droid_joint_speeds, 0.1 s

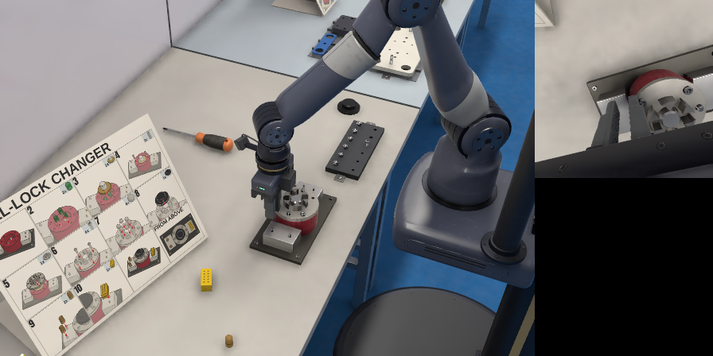R joints -35 37 95 0 48 36, 405 248 77, -1 0 -100, -1 -100 0, 15. Torso joints 535. Base. Camera 6 1190 1069, 30 -69 -66, -92 -40 0

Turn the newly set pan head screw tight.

[-0.09, -0.04, 0.08, 0.00, -0.04, 0.09, 0.85, 0.000, 0.000, 0.000, 0.00]
